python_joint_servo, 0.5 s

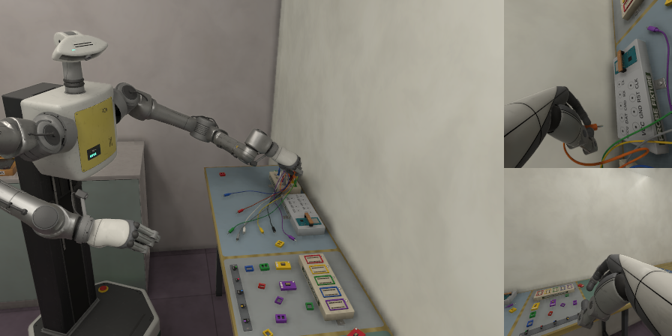R joints 26 115 -50 113 -118 -15 -99, 537 -419 280, 43 60 -67, 90 -22 38, 8, tips 17 33 122, 19 68 124, 7 46 80, -11 44 71. L joints 44 48 -45 91 12 -66 19, 791 372 149, 30 57 -76, -93 35 -10, 0, tips 18 -40 122, 19 -60 123, 7 -49 67, -11 -47 60. Torso joints 747. Base. Camera 967 -1196 901, -21 88 -42, 97 25 5
right.servo_j([0.456, 2.001, -0.881, 1.972, -2.062, -0.264, -1.725])
right.gripper.move(0.008)
right.move_thumb(0.017, 0.033, 0.122)
right.move_index(0.019, 0.068, 0.124)
right.move_middle(0.007, 0.046, 0.080)
right.move_ring(-0.011, 0.044, 0.071)
left.servo_j([0.767, 0.831, -0.787, 1.590, 0.212, -1.152, 0.335])
left.gripper.move(0.000)
left.move_thumb(0.018, -0.040, 0.122)
left.move_index(0.019, -0.060, 0.123)
left.move_middle(0.007, -0.049, 0.067)
left.move_ring(-0.011, -0.047, 0.060)
torso.move(0.747)
base.move(0.000, 0.000, 0.000)

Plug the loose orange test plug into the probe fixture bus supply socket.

right.servo_j([0.456, 2.001, -0.882, 1.973, -2.061, -0.265, -1.726])
right.move_thumb(0.017, 0.033, 0.123)
right.move_middle(0.007, 0.047, 0.080)
left.servo_j([0.735, 0.737, -0.854, 1.306, -0.048, -0.936, 0.379])
left.move_thumb(0.022, -0.063, 0.111)
left.move_index(0.024, -0.039, 0.110)
